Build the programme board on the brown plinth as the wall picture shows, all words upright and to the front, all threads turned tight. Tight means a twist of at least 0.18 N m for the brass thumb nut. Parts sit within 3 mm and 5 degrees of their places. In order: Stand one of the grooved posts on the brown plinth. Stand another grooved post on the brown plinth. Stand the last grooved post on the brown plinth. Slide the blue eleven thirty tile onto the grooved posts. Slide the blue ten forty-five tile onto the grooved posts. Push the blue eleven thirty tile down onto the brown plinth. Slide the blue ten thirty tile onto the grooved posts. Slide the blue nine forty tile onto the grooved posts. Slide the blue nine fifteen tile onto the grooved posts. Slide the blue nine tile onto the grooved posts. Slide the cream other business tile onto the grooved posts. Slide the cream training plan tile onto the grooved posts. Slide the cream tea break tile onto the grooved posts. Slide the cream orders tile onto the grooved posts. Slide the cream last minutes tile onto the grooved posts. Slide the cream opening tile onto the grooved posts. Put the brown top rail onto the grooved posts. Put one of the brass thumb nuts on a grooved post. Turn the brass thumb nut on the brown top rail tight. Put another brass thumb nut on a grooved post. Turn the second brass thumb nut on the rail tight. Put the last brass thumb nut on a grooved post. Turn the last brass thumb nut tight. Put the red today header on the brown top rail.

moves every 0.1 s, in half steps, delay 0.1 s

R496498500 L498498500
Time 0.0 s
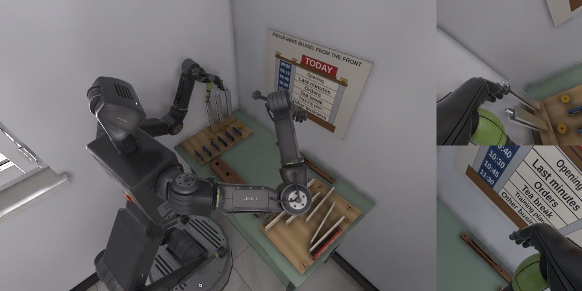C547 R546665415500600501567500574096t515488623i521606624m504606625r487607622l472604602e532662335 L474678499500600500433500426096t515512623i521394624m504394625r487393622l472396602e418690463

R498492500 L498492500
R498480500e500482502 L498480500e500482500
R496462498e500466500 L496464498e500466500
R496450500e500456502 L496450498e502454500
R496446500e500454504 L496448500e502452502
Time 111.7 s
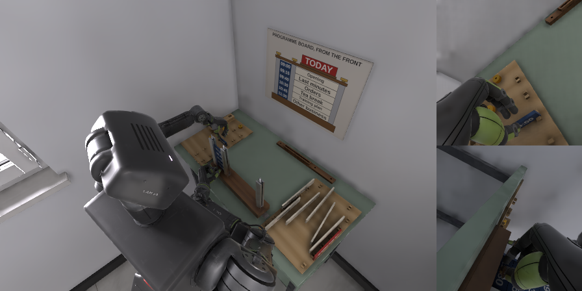C547 R468725414572525564434499575000t515538624i516556626m506544574r490540566l478539560e504697314 L476723467498600497420497441013t515467624i523440626m506439626r490460566l478461560e395667412

hold
hold
L500516496
L500534496502500502500
L502538496
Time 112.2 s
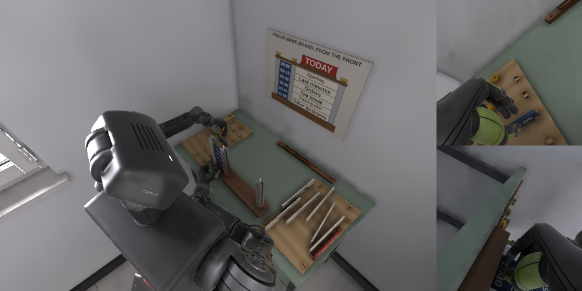C547 R468725414572525564434499575000t515538624i516556626m506544574r490540566l478539560e504697313 L476728466497600498420496441013t515467624i523440626m506439626r490460566l478461560e396668412

L502530498
L500516498
hold
hold
Lt500495500i500506500m500506500
hold
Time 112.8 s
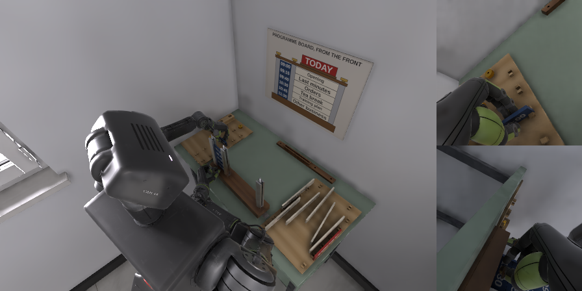C547 R469725414572525564434499575000t515538624i516556626m506544574r490540566l478539560e504697314 L476731466497600498420496441011t515466625i524441626m506440626r490460566l478461560e397670411

Lt500495500i500507499m500506499
Lt500495500i500505499m500506499
Lt500496499m500502499l501500499
Lt501491497i499505498m500503498r500500498l501500498
Lt501487495i498506498m500505497r500500497l501500497
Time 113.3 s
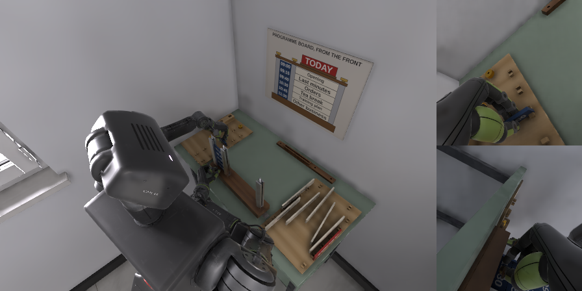C547 R469725414572525564434499575000t515538624i516556626m506544574r490540566l478539560e504697314 L476731466497600498420496441003t515463625i524445626m506445626r490460566l479461560e397670411

Li498506497
Lt501489496r500500497l501500497
Li499507497r500500497
Ll500500498
R500496496 L500494498r500500497l500500498
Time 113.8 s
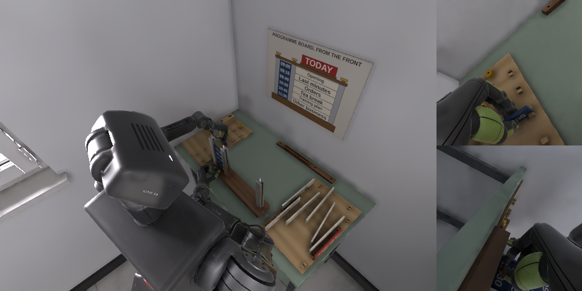C547 R469725414572525564434499575000t515538624i516556626m506544574r490540566l478539560e504697313 L476731466497600498420496441002t515462624i524445626m507445626r491460561l479461555e397670411

R493484489 L500482498e497488506
R488470479 L500462496r500499497l500499498
R492450465498502502500 L499436494
R507432451497504506500e526502483 L501414490
R534420440491510511500e542500478 L501396472r499499499l500499499
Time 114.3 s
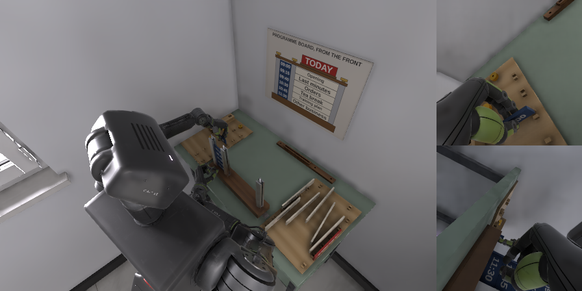C547 R467717409573527563434499575000t515538624i516556626m506544574r490540566l478539560e508698310 L476722466497600498420496441002t515462624i524445625m507445626r491459558l479460553e394665413

R560414436488514517500e546500475 L501388452
R578414438482518524500e544500478 L501392432498500500500
R589416443481522528500e537496484 L500396418496500502500r500499499l500499499
R593422449481524530500e531492491 L499402410494500505500
R598426450481524532500 L501408405493500507500
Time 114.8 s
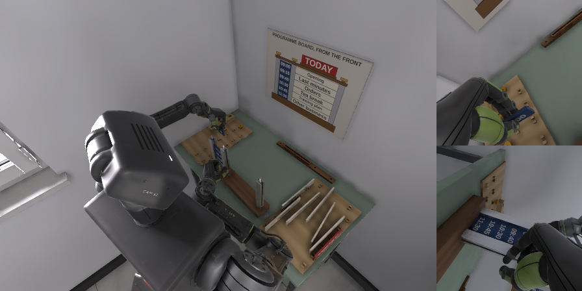C547 R488694391572553545448498585000t515538624i516556626m506544574r490540566l478539560e520697304 L477691447496600496420495441002t515462624i524445625m507445626r490458556l478458551e387656415

R602428452481524532500 L500414401493498509500
R604430452483524534500 L502420399493500511500
R606432453485524536500e553468511 L501432405493500509500
R608436455485524536500e589442509 L500448418
R612438455487524535500e600430496 L502472438
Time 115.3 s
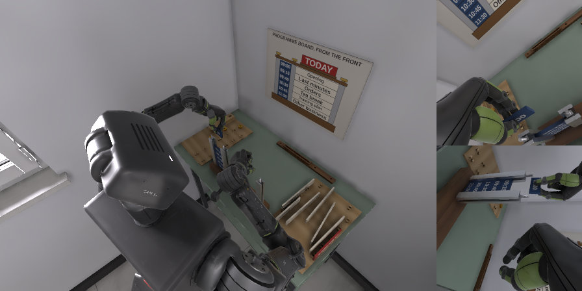C547 R513679379559577524465498594000t515538624i516556626m506544574r490540566l478539560e534689305 L476673425490599492421487440002t515462624i524445625m507445626r490458556l478458551e392651418

R612440455489524535500e590436477 L502496460
R612450455492524537500e590434453 L500516480
R616460454492522537500e595426426 L499526492
R616478454494522537500e579436406 L502518496
R610496455497522534500e545466411
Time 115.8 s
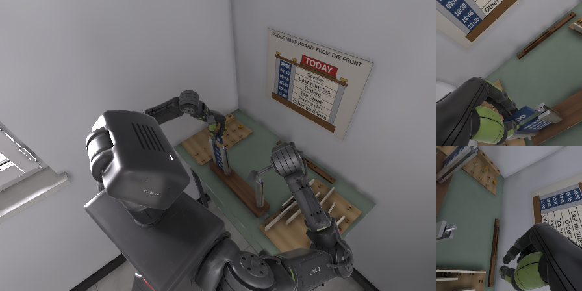C547 R546667365529595504489499599000t515538624i516556626m506544574r490540566l478539560e558671289 L476675418489599490421486441002t515462624i524445625m507445626r490458556l478458551e392652418

R595526463499518532500 Lt502489496r500499499
R575556470499516528500 L498498498
R556586480500514524500
R539606486500512520500
R523606490499508514500
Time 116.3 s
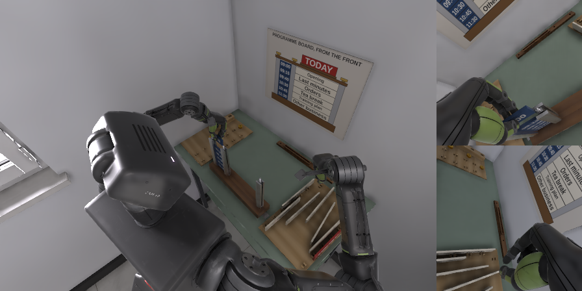C547 R564685358504600501504499600000t515538624i516556626m506544574r490540566l478539560e556677271 L477675417489599491421486441002t516462624i524445625m507445626r490457556l478458551e392652418

R512594495501506506500
R504570498
R498546498500500500500
R498522500
hold
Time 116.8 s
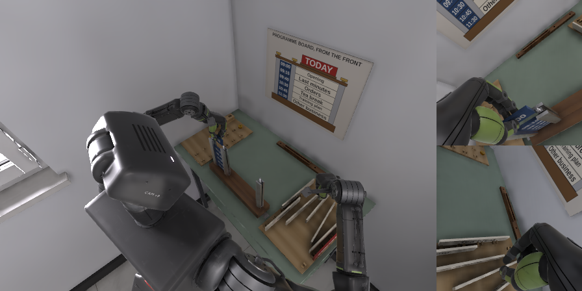C547 R566702358500600501506499600000t515538624i516556626m506544574r490540566l478539560e551683265 L477675417489599491421486441002t516462624i524445625m507445626r490457556l478458551e392652418

R498498498
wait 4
R498498500 L498498498
hold
hold
hold
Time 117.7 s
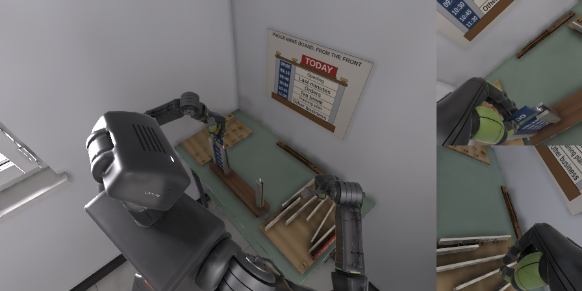C547 R566702358500600501506499600000t515538624i516556626m506544574r490540566l478539560e551683265 L476675417489599491421486441002t516462624i524445625m507445626r490457556l478458551e392652418

L500504498501500508500
L502508500501500514500
L504508500502500516500
L502506498504498516500
L500506498
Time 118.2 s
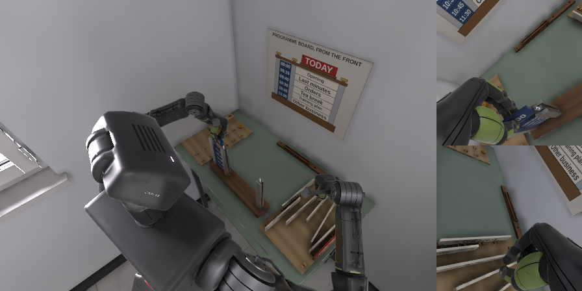C547 R566702358500600501506499600000t515538624i516556626m506544574r490540566l478539560e551683265 L477678418477597492423477440002t516462624i524445625m507445626r490457556l478458551e398652419

L500506498
L500504498500496500500
L502502498500492500500
R498498498 L502502498498494498500
L500502500496498496500
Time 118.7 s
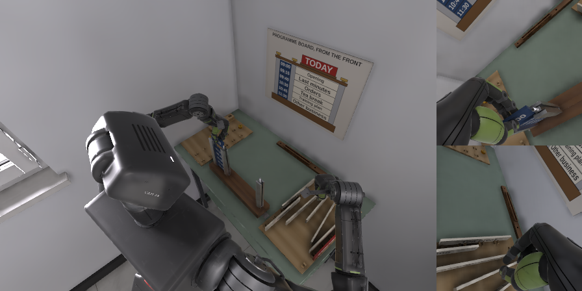C547 R566702358500600501506499600000t515538624i516556626m506544574r490540566l478539560e551683265 L477679417478597490426477437002t516462624i524445625m507445626r490457556l478458551e400653419

L498500500495504494500
L496500500499508492500t503489496m499506497
L494502499505506487500
L492502497510502481500
L489504495514500479500
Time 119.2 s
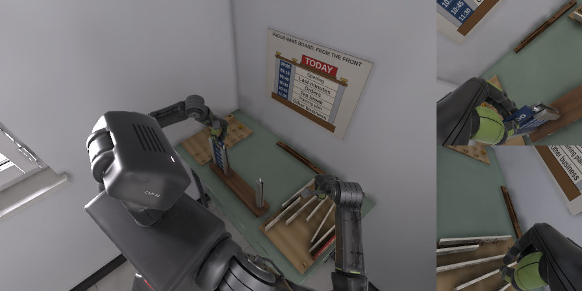C547 R566702358500600501506499600000t515538624i516556626m506544574r490540566l478539560e551683265 L477680418487599493421486440002t516462624i524445625m506445625r490457556l478458551e393654417

L489508493514500479500
L491516495509500485500
L496522496503500494500
L498520498502500498500
L500514498
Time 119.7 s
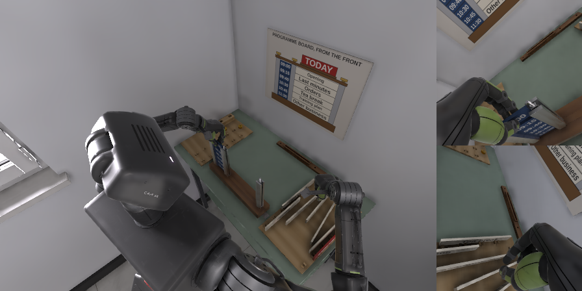C547 R566702358500600501506499600000t515538624i516556626m506544574r490540566l478539560e551683265 L476685417499600500421499439002t516462624i524445625m506445625r490457556l478458551e384656414

L498508498
L498504498
hold
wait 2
Rt500498501i500503501
Rt500488503i500513503m499501510
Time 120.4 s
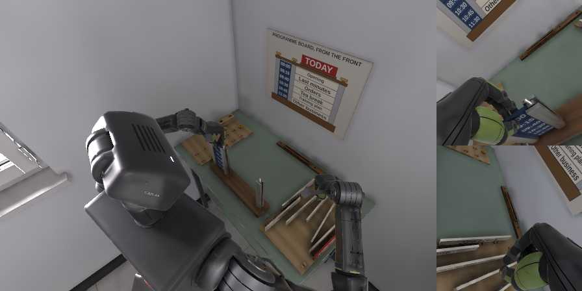C547 R566702358500600501506499600000t515537624i516557626m506544574r490540566l478539560e551683265 L476686417499600500421499439002t516462624i524445625m506445625r490457556l478458551e383657414

Rt500471503i502531502m498513533
Rt501467501i504535499m499543547
Rt501468498i506530497m501557538
Rt501478497i505519497m502549516
Rt500485497m502524502
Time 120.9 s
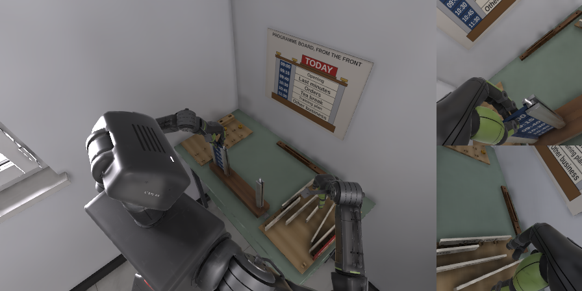C547 R566702358500600501506499600087t516496625i522597627m506598626r490540566l478539560e551683265 L476686417499600500421499439002t516462624i524445625m506445625r490457556l478458551e383657414

Ri502509498m500509499
hold
Lt501494498i499503499m500503499
Rt500499500 Lt500499500i500501500m500501500
Lt500502500i500498500m500498500
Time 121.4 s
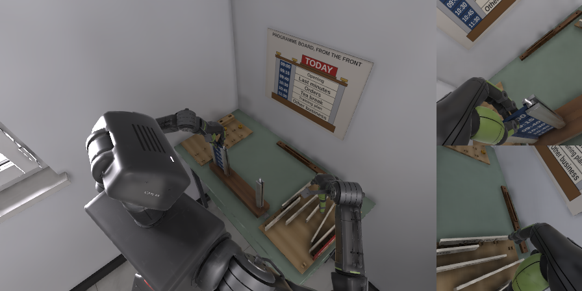C547 R566702358500600501506499600096t515488623i523604625m506606625r490540566l478539560e551683265 L476686417499600500421499439002t516462624i524445626m506445626r490457556l478458551e383657414

Lt500504500i500496500m500496500
Lt500506500i500492500m500493500r500501502l500501501
Li500494500m500494500r500502506l500500503
Lt499503500i499497500m500497500r500501504l500501504
Lr500503504l501503504
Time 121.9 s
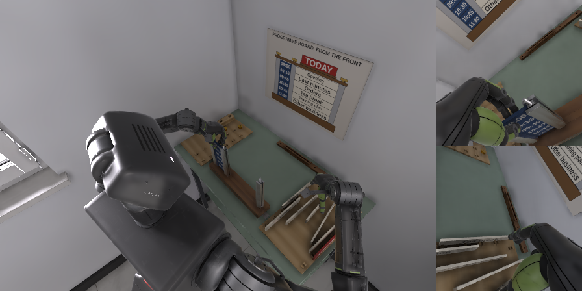C547 R566702358500600501506499600096t515488623i524604625m506606625r490540566l478539560e551683265 L476686417499600500421499439016t515469624i524438626m506438626r490459560l478459554e383657414

Rt500513502i500488501m500488500 L500490498r500501505l501502505
L500474498
Rt500513501i500489500m500489500 L498456502r500499503
Ri500492499m500488500 L495440511r500500502l500500501
Ri500491499m500488500 L489440531l500500501
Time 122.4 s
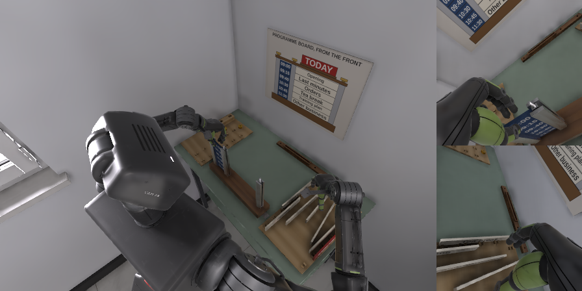C547 R566702358500600501506499600075t516503627i523591626m506594625r490540566l478539560e551683265 L476680418499600500421499439016t515469624i523438626m506438626r490460565l479461559e385654416

Rt499503498i500489500m500488500 L481452556
Rt499508499i500488500m500488500 L474474581500504500500
Rt500510500i500488500m500488500 L466500602500512500500e459476490
Rt500511500i500488500m500488500 L461522610500520498500e458484486
Rt500511500i500488500m500488500 L460542608500526498500
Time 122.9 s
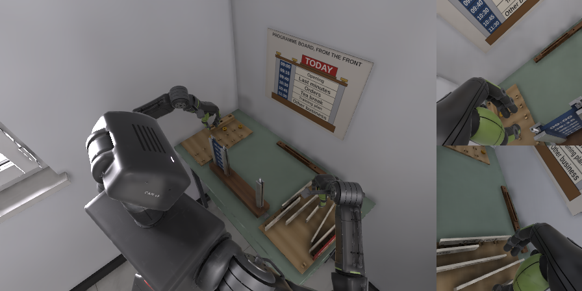C547 R566702358500600501506499600043t515514625i523571625m506572626r490540566l478539560e551683265 L468674442499600500416499446016t515469624i523438626m506438626r490460566l479461559e377648414

Rt500510500i500490500m501489500 L464562600500530498500
Rt500511500i500494500m501494500 L467578590500532498500
Rt500511500i500497500m500497500 L475586569500524498500
Rt500501499i500498499m500498499 L482590546502512498500
Rt500504499i500496499m500496499r500500498l501500498 L488578525502504500500
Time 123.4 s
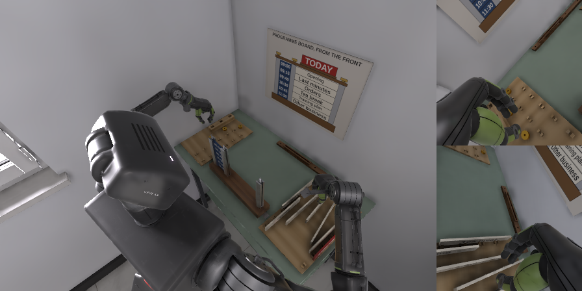C547 R566702358500600501506499600018t515528624i523561625m506561625r490540566l478539560e551683265 L460695464501600499406500465016t515469624i523438626m506438626r490460566l479461559e378654412

Rt500501500i500499500m500499500r499500500l501500500 L495556509
Rt500507499i500499500m500498499r500500499l500500499 L498530500
Ri500499500r500500497l500500498
Rt500501500i500501500m500501500r500500501l500500501
Rt500502500i500499500m499500500r500500499l501500500
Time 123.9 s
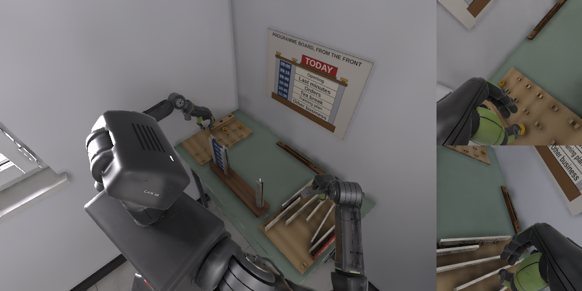C547 R566702358500600501506499600010t515533623i523559625m507558624r490540564l479539558e551683265 L459704465500600499406500466016t515469624i523438626m506438626r490460566l479461559e378656412

Rt500499500i500501500m500501500r500500502l500500501
Rt500503500i500499500m500499500r500501499l500500499
Rt500499501i500502501m500502501r500500501l500500501
Rm500502501 L502496498
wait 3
B498496503
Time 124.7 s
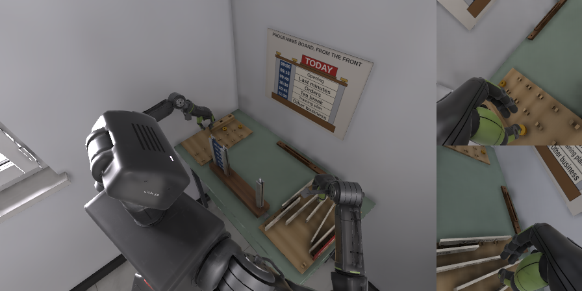C547 R566702358500600501506499600013t515532624i523561626m506561625r490540566l479539560e551683265 L460703465500600500406500466016t515469624i523438626m506438626r490460566l479461559e378656412

B491486511
B483474521
B479467526
B480469524
B487479516
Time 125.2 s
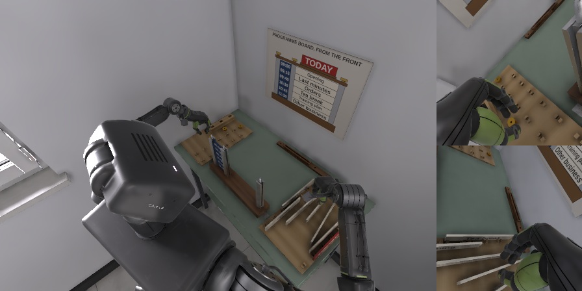C547 R566702352500600501500499600013t515532624i523561626m506561625r490540566l479539560e558683258 L453703452500600500408500460016t515469624i523438626m506438626r490460566l479461559e375656392

L499506508
hold
hold
hold
hold
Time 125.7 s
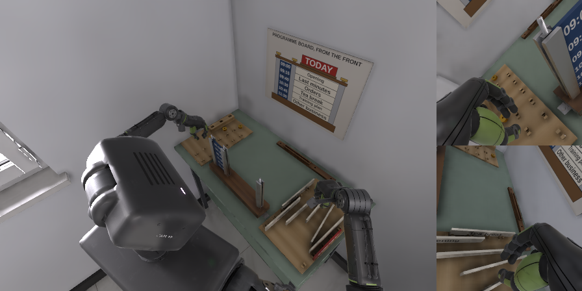C547 R566702353500600500498500600013t515532624i523561626m506561625r490540566l479539560e559683258 L452704451500600499409500458016t515469624i523438626m506438626r490460566l479461559e375657390

hold
hold
hold
hold
hold
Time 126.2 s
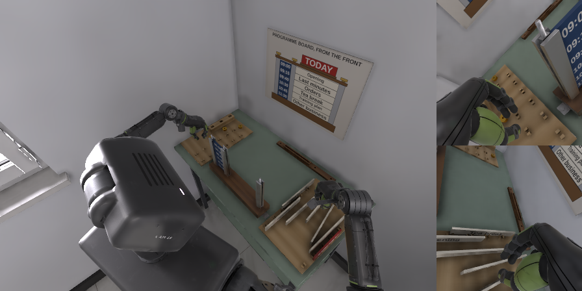C547 R566702351500600501498499600013t515532624i523561626m506561625r490540566l479539560e559683258 L452704449500600500409500458016t515469624i523438626m506438626r490460566l479461559e375656390

R500502496 L500500498
R500512496e500516500 L500510496e500516500
R500530496e500534502 L500528496e500534500
R500544498e500544502 L500544496e502546500
R500550500e498546500 L500550498e502548500
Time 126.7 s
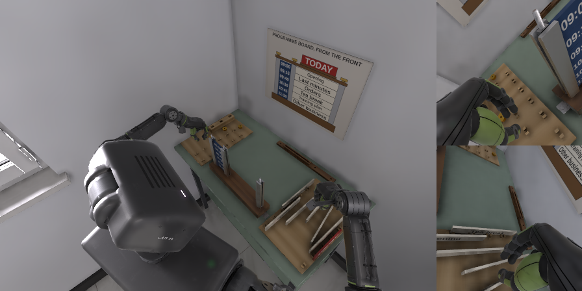C547 R566708351500600501498499600013t515532624i523561626m506561625r490540566l479539560e559689257 L452710449500600500409500458016t515469624i523438626m506438626r490460566l479461559e375663390

R500548498e498546500 L500548500e502546500
R500542498e500544500 L500542498e502544500
R500538498e500540502 L500538498e500542500
R500530498e502538504 L500530498e500538502
R500516498e504526504 L500516498e500526502
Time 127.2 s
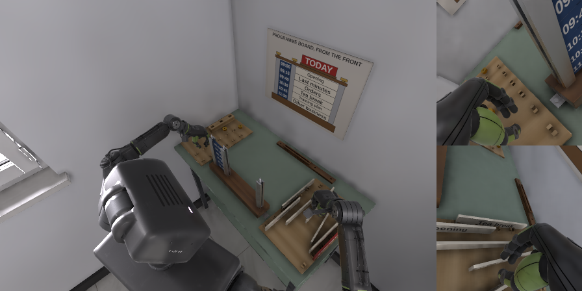C547 R566720351500600501498499600013t515532624i523561626m506561625r490540566l479539560e559700257 L452722449500600500409500458016t515469624i523438626m506438626r490460566l479461559e375674390

hold
hold
hold
hold
R500486498500506500500 L500498498
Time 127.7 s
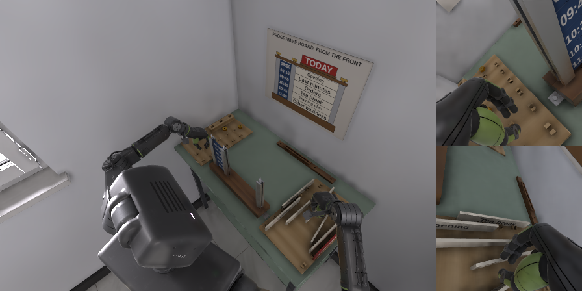C547 R566721351500600501498499600013t515532624i523561626m506561625r490540566l479539560e559702258 L452722449500600500409500458016t515469624i523438626m506438626r490460566l479461559e375675390

R500474498500514500500
R500466500500528500500
R500466500500542500500
R500468500500552500500
R502470500500558500500
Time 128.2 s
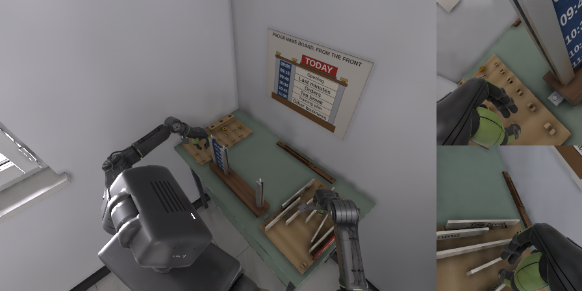C547 R566713351500600501529499596013t515532624i523561626m506561625r490540566l479539560e559702261 L452722449500600500409500458016t515469624i523438626m506438626r490460566l479461559e375675390

R502470502500560502500
R502470502498562502500
R500472502498562500500
R500472504500560500500
R502476504500552500500
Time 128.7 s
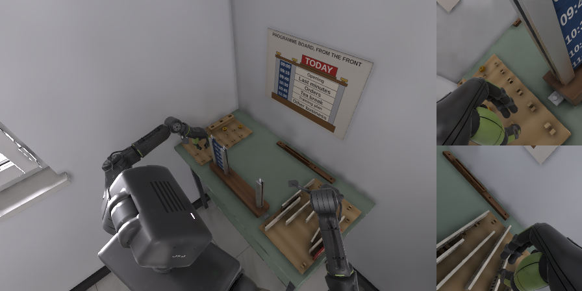C547 R567706352499600500576500565013t515532624i523561626m506561625r490540566l479539560e557703275 L452723449500600500409500458016t515469624i523438626m506438626r490460566l479461559e375675390

R503478506498544500500e506478544
R501480508500540500500e554428519
R503486510500544502500e587378503
R509496507498552502500e577364510
R511506507500558502500e549378525
